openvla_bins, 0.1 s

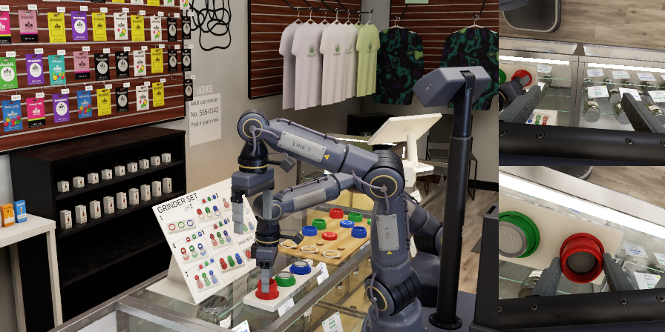R 50 332 1598, 0 97 23, -18 23 -96, 54. L 9 127 1304, 1 97 23, -55 19 -81, 110. Base. Camera 748, 0 -97 -23

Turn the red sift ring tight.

128 128 128 128 169 138 103 128 128 128 128 128 128 255 128 128 128
